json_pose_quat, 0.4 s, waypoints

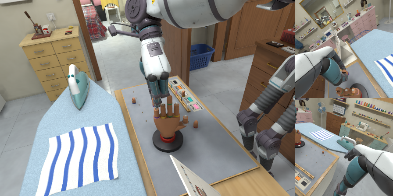R 663 -363 269, -6 25 -97, 97 24 0, 119, tips 21 -14 152, 30 130 154, 6 130 154. L 781 245 250, 0 3 -100, 6 -100 -3, 3, tips 21 -41 153, 24 -72 155, 9 -56 79. Camera 872 660 573, -13 -79 -60, -97 22 -10
{"right": {"position": [0.663, -0.363, 0.269], "rotation": [0.103, -0.612, -0.780, -0.080], "gripper": 0.119, "thumb": [0.021, -0.014, 0.152], "index": [0.030, 0.130, 0.154], "middle": [0.006, 0.130, 0.154]}, "left": {"position": [0.781, 0.245, 0.250], "rotation": [0.016, -0.999, -0.030, -0.002], "gripper": 0.003, "thumb": [0.021, -0.041, 0.153], "index": [0.024, -0.072, 0.155], "middle": [0.009, -0.056, 0.079]}}

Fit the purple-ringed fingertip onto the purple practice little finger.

{"right": {"position": [0.662, -0.364, 0.267], "rotation": [0.104, -0.612, -0.780, -0.080], "thumb": [0.021, -0.013, 0.152], "middle": [0.006, 0.130, 0.155]}, "left": {"position": [0.770, 0.197, 0.213], "rotation": [0.013, -0.996, -0.094, 0.004], "gripper": 0.000, "thumb": [0.024, -0.063, 0.145], "index": [0.028, -0.049, 0.146]}}
